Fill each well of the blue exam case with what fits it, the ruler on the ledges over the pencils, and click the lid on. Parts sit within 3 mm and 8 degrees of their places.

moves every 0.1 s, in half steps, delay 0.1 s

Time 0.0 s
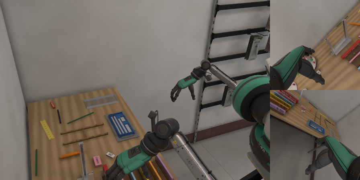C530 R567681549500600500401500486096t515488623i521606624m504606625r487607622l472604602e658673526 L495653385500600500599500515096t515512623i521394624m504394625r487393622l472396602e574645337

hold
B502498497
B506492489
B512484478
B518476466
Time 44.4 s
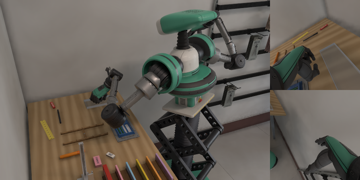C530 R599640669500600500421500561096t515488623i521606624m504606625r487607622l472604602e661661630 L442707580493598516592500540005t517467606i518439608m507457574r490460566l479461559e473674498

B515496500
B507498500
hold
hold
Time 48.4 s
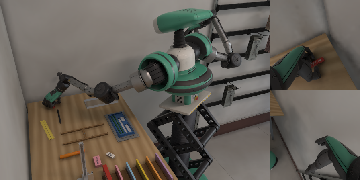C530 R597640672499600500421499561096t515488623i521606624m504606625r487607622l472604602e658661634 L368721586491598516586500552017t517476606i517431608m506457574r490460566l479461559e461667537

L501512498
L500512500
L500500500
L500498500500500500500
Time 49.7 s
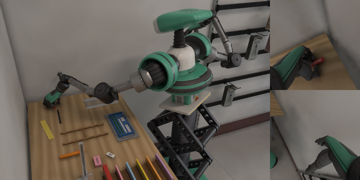C530 R597640672499600500421499561096t515488623i521606624m504606625r487607622l472604602e658661634 L368720586490598516586500552010t517471606i518436608m506457574r490460566l479461559e461667537

Lt500498500i500505500
Lt500497500i500505500
Lt500496500i500505500
Lt500501500i500501499
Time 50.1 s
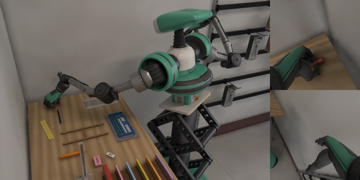C530 R597640672499600500421499561096t515488623i521606624m504606625r487607622l472604602e658661634 L368720586490598516586500552005t517469606i518441608m507457574r490460566l479461559e461667537

Lt501498499i501503498m500500499r500500499l500500499
Lt501497498i501504497m500500497r500500497l500500497
Lt501495498l501500497
Lt500497498i501505498m500500497r500500497
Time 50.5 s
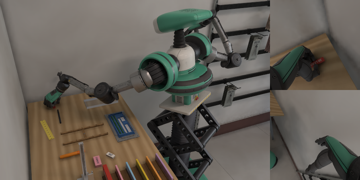C530 R597640672499600500421499561096t515488623i521606624m504606625r487607622l472604602e658661634 L368720586490598516586500552004t518468606i518441608m507457571r490460564l479461557e461667537

Lm500500497r500500497l501499498
L500496500m500500497l500500498
L503478502m500500497r500500497l500500498
L509452505500502500500m500500497r500499497l500500498
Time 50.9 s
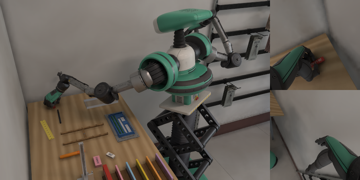C530 R597640672499600500421499561096t515488623i521606624m504606625r487607622l472604602e658661634 L368720586490598516586500552004t518468606i519441609m507457568r490460561l479461555e460667536

L527424513500508500500
L544406523500516500500
L562398533500524500500t499498498m500499498r500499499l500499499
L574396540500526500500
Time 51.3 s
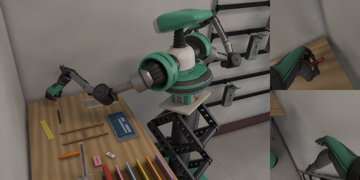C530 R597640672499600500421499561096t515488623i521606624m504606625r487607622l472604602e658661634 L375704590491598517589501545004t518467606i519441609m507457566r490459559l479460553e460666529

L585400545500524500500e492486477
L590404548499522497500r499499499l500499499
L591408550499522497500
L593410551501524498500
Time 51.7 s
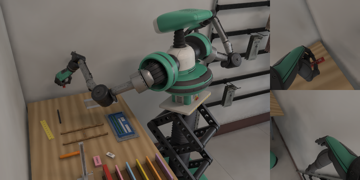C530 R597640672499600500421499561096t515488623i521606624m504606625r487607622l472604602e658661634 L394681600494598518596501528004t518467606i519441609m507456564r490458557l478459552e458663527

L596414553500526500500
L598416554498528499500
L603426557498532499500e494480534
L607444559499536497500
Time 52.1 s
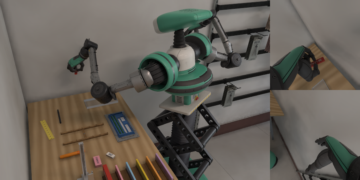C530 R597640672499600500421499561096t515488623i521606624m504606625r487607622l472604602e658661634 L414665611497598519600501509004t518467606i519441609m507456564r490458557l478459552e457660532

L603492557501534498500
L594544552501528498500
L567592539501516498500
L538618522
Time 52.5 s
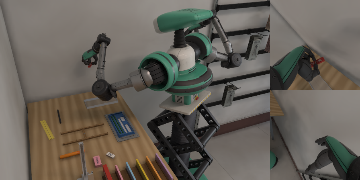C530 R597640672499600500421499561096t515488623i521606624m504606625r487607622l472604602e658661633 L432668621501598519600501491004t518467606i519441609m507456564r490458557l478459552e460666535

L516626509e523546469
L506616501e518536469
L501590498500500500500
L500562500
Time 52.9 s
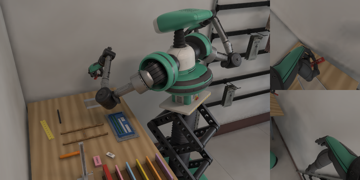C530 R597640672499600500421499561096t515488623i521606624m504606625r487607622l472604602e658661634 L435693623502598519599500490004t518467606i519441609m507456564r490458557l478459552e464674530

L500532500
hold
hold
hold
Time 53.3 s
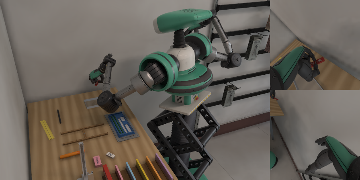C530 R597640672499600500421499561096t515488623i521606624m504606625r487607622l472604602e658661634 L435699623501598519599500490004t518467606i519441609m507456564r490458557l478459552e465675529

hold
hold
L500498500
hold
L500498500
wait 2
B499500503
B495499511
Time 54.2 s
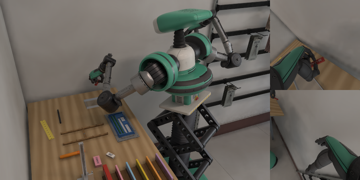C530 R597640672499600500421499561096t515488623i521606624m504606625r487607622l472604602e658661634 L435698623501598519599500490004t518467606i519441609m507456564r490458557l478459552e465675529

B490499524
B484498537
B479497549
B474496559
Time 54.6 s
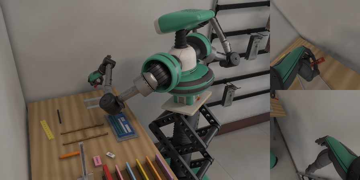C530 R592640672499600500417500555096t515488623i521606624m504606625r487607622l472604602e656661639 L435699610500598519600500497004t518467606i519441609m507456564r490458557l478459552e474675516

B471495568
B468495574
L500498500 B467494578
B466494580
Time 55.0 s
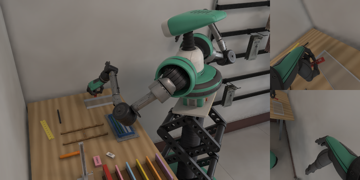C530 R582640669499600500407499537096t515488623i521606624m504606625r487607622l472604602e650661650 L440698577496598519599500517004t518467606i519441609m507456564r490458557l478459552e498675492

B466494581
B467494579
B469495574
B471495567
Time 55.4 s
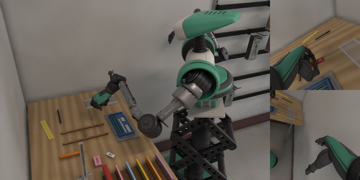C530 R570640662499600500401499513096t515488623i521606624m504606625r487607622l472604602e641661660 L455698538492598517591500542004t518467606i519441609m507456564r490458557l478459552e528675472

B475496558
Lt500498499i501506496 B480497548
L499500502 B485498537
B490499524
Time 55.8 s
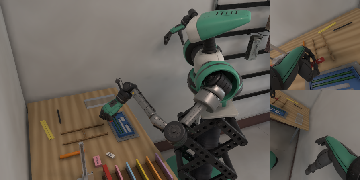C530 R564640657499600500400499500096t515488623i521606624m504606625r487607622l472604602e635661665 L467698519489598516585501553004t518468607i519441608m507456564r490458557l478459552e550675463

B495500511
hold
hold
hold
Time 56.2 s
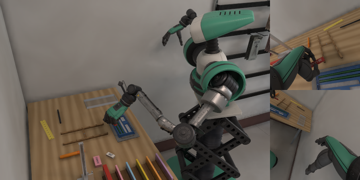C530 R563640656499600500400499496096t515488623i521606624m504606625r487607622l472604602e634661666 L470698515489598516583501556005t518468607i519441608m507456564r490458557l478459552e553675462

hold
hold
L516506509500504500500
L533514519500508500500
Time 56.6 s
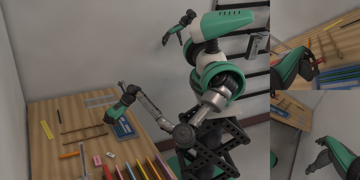C530 R563640656499600500400499496096t515488623i521606624m504606625r487607622l472604602e634661666 L470698515489598515583501556005t518468607i519441608m507456564r490458557l478459552e553676462

L554526531500512500500
L566534541500516500500
L572544544501522498500
L567548539501526498500
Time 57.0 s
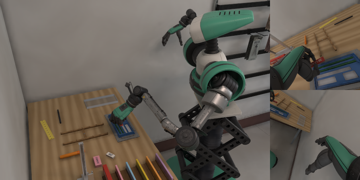C530 R563640656499600500400499496096t515488623i521606624m504606625r487607622l472604602e634661666 L483705523491598517589501545005t518468607i519441608m507456564r490458557l478459552e560680459

L548546528501520498500
L526538515500512500500e517504491
L510522506
L502508501
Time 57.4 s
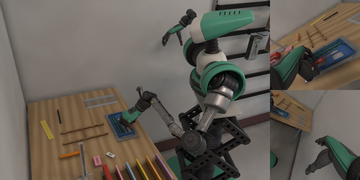C530 R563640656499600500400499496096t515488623i521606624m504606625r487607622l472604602e634661666 L490713527493598517593500536005t518468607i519441608m507456564r490458557l478459552e564681457

hold
hold
L500504500503500502500
L501508498508502502500
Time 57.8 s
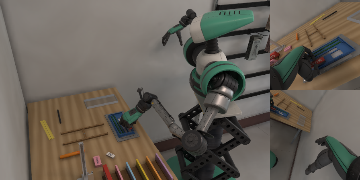C530 R563640656499600500400499496096t515488623i521606624m504606625r487607622l472604602e634661666 L490714527493598518593500536005t518468607i519441608m507456564r490458557l478459552e564681457

L502510497510502503500
L501510498509500505500
L500508500
L498502499502500501500
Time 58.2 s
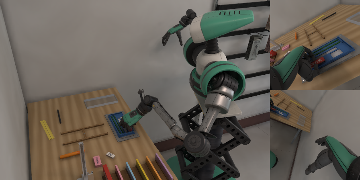C530 R563640656499600500400499496096t515488623i521606624m504606625r487607622l472604602e634661666 L490715527490597524594501535005t518468607i519441608m507456564r490458557l478459552e568682455

hold
hold
hold
L501500498
L501502498
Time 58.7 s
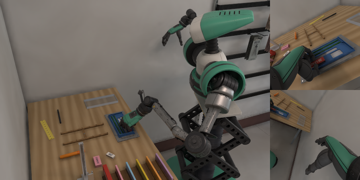C530 R563640656499600500400499496096t515488623i521606624m504606625r487607622l472604602e634661666 L490716527490597524594501535005t518468607i519441608m507456564r490458557l478459552e568681455

L500506500
L500510500
L502510501
L502510501
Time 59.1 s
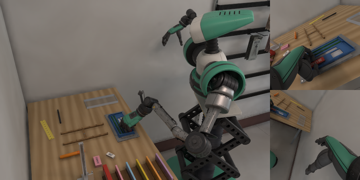C530 R563640656499600500400499496096t515488623i521606624m504606625r487607622l472604602e634661666 L490717527490597524594501535005t518468607i519441608m507456564r490458557l478459552e568682455

L500500500
hold
hold
hold
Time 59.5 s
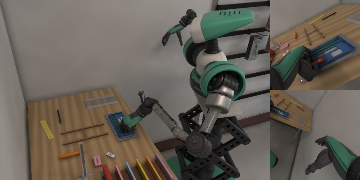C530 R563640656499600500400499496096t515488623i521606624m504606625r487607622l472604602e634661666 L490717527490597524594501535005t518468607i519441608m507456564r490458557l478459552e568682455

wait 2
Lt498498499i500505498
Lt499499499i500503499
Lt501500500i501500500
Lt501501500i501499500
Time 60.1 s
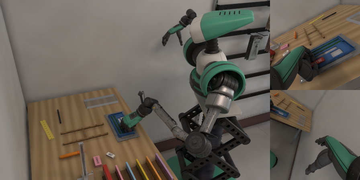C530 R563640656499600500400499496096t515488623i521606624m504606625r487607622l472604602e634661666 L490717527490597524594501535005t518468607i518441608m507456564r490458557l478459552e568682455

Lt500502500i500498499
Lt500504501i499497500
Lt500504501i500497500
Lt500503500i500498500
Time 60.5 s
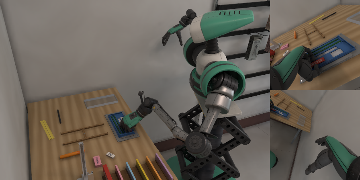C530 R563640656499600500400499496096t515488623i521606624m504606625r487607622l472604602e634661666 L490717527490597524594501535009t519470607i518438608m507456564r490458557l478459552e568682455

Lt500503500
hold
Lt500501500
hold
Lt500499500
Lt499500500i500499500
L498486496t498506500i499492500m500501504r500501504l500500502
L497466489t497509501i498491500m500501507l500500503
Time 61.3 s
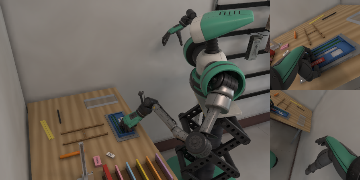C530 R563640656499600500400499496096t515488623i521606624m504606625r487607622l472604602e634661666 L490717527490597524594501535012t518472607i519436608m507456564r490458557l478459552e568682455

L488452465500488500500t499505500m500501507l501502505
L474450437499470497500t500501500i499498500m500500506r500500502l501502504
L461460408496458495500r500500502l500501502
L454474388496456495500t500499500r500500502l500500502e494478483
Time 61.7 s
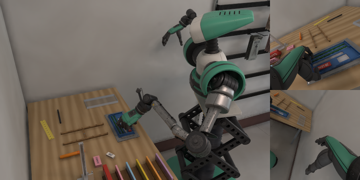C530 R563640656499600500400499496096t515488623i521606624m504606625r487607622l472604602e634661666 L486708517488597522588500547021t517479607i517428608m507457573r490459562l479461557e567679453

L450490379495458497500r500500502e500476477
L451500377497462498500r500500502
L453512385497460498500r500500502l501500501
L458526397496456495500m500500501
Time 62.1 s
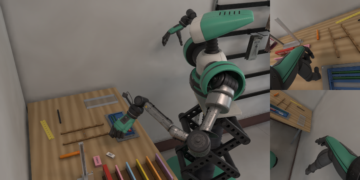C530 R563640656499600500400499496096t515488623i521606624m504606625r487607622l472604602e634661666 L476706492485598516571499571021t517478607i517429608m507457574r490459564l478460558e567675449

L468534424495462497500
L482538455497478498500r500501501
L492532482
L499516495
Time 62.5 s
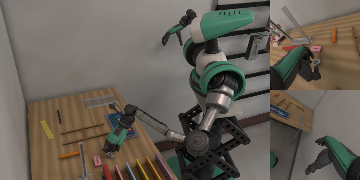C530 R562640656499600500400499496096t515488623i521606624m504606625r487607622l472604602e634661666 L471713478485598511554499584020t517478607i517429608m507457574r490460566l479460559e565676451

hold
hold
hold
hold
L500500500
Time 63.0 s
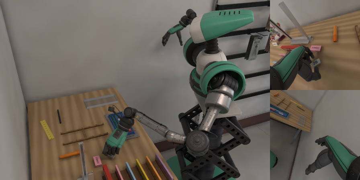C530 R563640656499600500400499496096t515488623i521606624m504606625r487607622l472604602e634661666 L471714478484598510554500584020t517478607i517429608m507457574r490460566l479460559e566676451

L499500495
L499500490500498500500
L498500487
L498504492
L498508496
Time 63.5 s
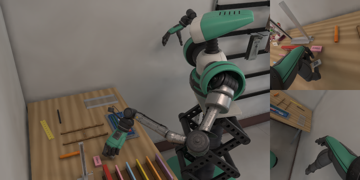C530 R563640656499600500400499496096t515488623i521606624m504606625r487607622l472604602e634661666 L470715476484598510553500585020t517478607i517429608m507457574r490460566l479460559e566676451

L500512500
L500512500
L502512501
L500510500
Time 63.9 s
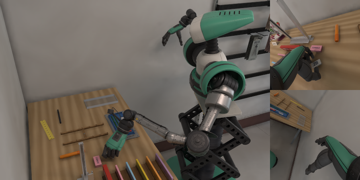C530 R563640656499600500400499496096t515488623i521606624m504606625r487607622l472604602e634661666 L470717476484598510553500585020t517478607i517429608m507457574r490460566l479460559e566677451

L500512500e499496497
L500512500
L501512498
L501510498
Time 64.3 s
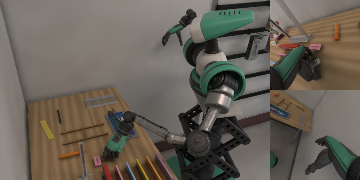C530 R563640656499600500400499496096t515488623i521606624m504606625r487607622l472604602e634661666 L470720476484598510553500585020t517478607i517429608m507457574r490460566l479460559e566677451

L500510500
L500512500
L500512500
L500500500
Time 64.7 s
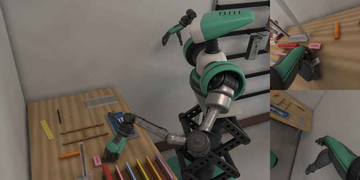C530 R563640656499600500400499496096t515488623i521606624m504606625r487607622l472604602e634661666 L470721476484598510553500585020t517478606i517429608m507457574r490460566l479460559e567677451

hold
Li500499500
Li500499500
hold
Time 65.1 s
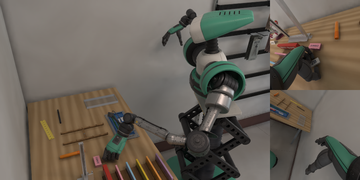C530 R563640656499600500400499496096t515488623i521606624m504606625r487607622l472604602e634661666 L470721476484598510553500585021t517478607i517428608m507457574r490460566l479460559e566677451

hold
L502494501t500496500i500504500
L502490501t501495500i501505500
hold
Li500505500
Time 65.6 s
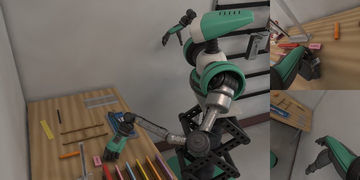C530 R563640656499600500400499496096t515488623i521606624m504606625r487607622l472604602e634661666 L470720476484598510553500585014t517474607i518433608m507457574r490460566l479460559e566677451

Li500505500
Lt500498500i500505500
Lt500497500i501505500
Lt500496500i501505500
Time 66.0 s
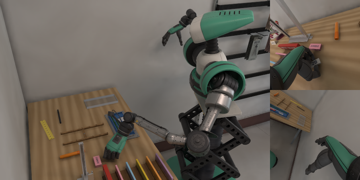C530 R563640656499600500400499496096t515488623i521606624m504606625r487607622l472604602e634661666 L470720476484598510553500585009t518471607i518438608m507457574r490460566l479460559e566677451

Lt500499500i500501500
Lt500499499i500502499m500500499r500500499
Lt500497498i500503498m500500497r500500497l500500497
hold
Lt500496498i501505498m500500497r500500497
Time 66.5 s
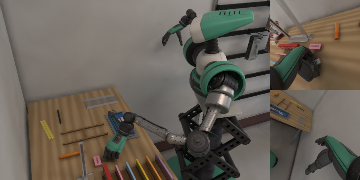C530 R563640656499600500400499496096t515488623i521606624m504606625r487607622l472604602e634661666 L470720476484598510553500585007t518470607i518439608m507457573r490460564l479460558e566677451

Lm500500497r500500497l501499498
Lm500500497l501499498
Lm500500497r500500497l500499498
hold
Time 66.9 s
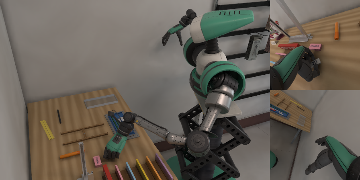C530 R563640656499600500400499496096t515488623i521606624m504606625r487607622l472604602e634661666 L470720476484598510553500585007t518469607i518439608m507457569r490460561l479459554e566677451

Lm500500497r500499498l500500498
hold
hold
L500482504m500499498r500499499l500499499
L502462513500502500500
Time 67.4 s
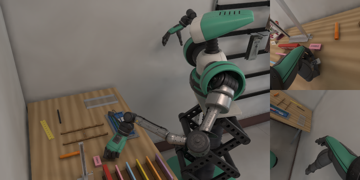C530 R563640656499600500400499496096t515488623i521606624m504606625r487607622l472604602e634661666 L470719476484598510553500585007t518469607i518438608m507456565r490459558l478459553e566677451

L506444538499510502500
L510442566498520499500
L514452596498528499500
L517466614500532500500e473504526
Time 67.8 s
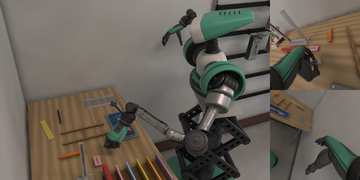C530 R563640656499600500400499496096t515488623i521606624m504606625r487607622l472604602e634661666 L472708489486598511563500578007t518469607i518438608m507456564r490459558l478458552e563676453

L519480622500530500500e471508534
L518488624500526500500e467514545
L520496625501524498500e466518554
L520502625501522498500e469518558
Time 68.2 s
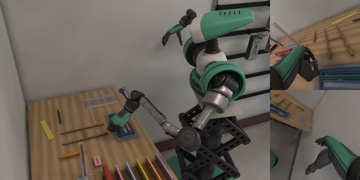C530 R563640656499600500400499496096t515488623i521606624m504606625r487607622l472604602e634661666 L476705514488598513577500564007t518469607i518438608m507456564r490459558l478458552e557679461

L520508625500524500500e472516560
L519516622502528501500e475514559
L517526610502532501500e484512548
L514534591502532501500
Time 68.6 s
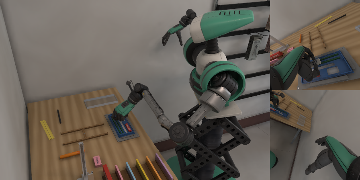C530 R563640656499600500400499496096t515488623i521606624m504606625r487607622l472604602e634661666 L480710542491598516589501545007t518469607i518438608m507456564r490459558l478458552e551682473

L509538561500520500500
L505536531500508500500
L503524511
hold
